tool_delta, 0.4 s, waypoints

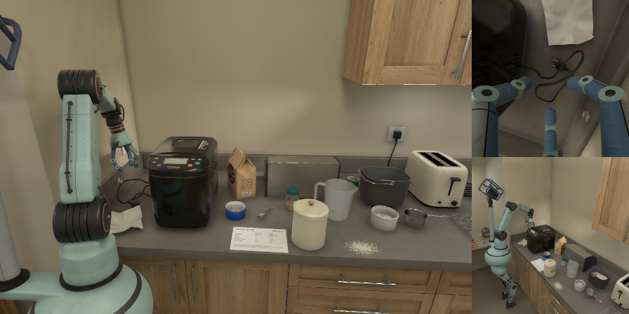R -465 489 1153, 19 98 -7, -91 21 37, 56, tips 0 -36 147, 31 18 147, -31 18 147. Base. Camera 699, 0 37 93, 100 1 0

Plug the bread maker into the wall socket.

R501507522500496482501t500501500i500500500m500500500 B500500500
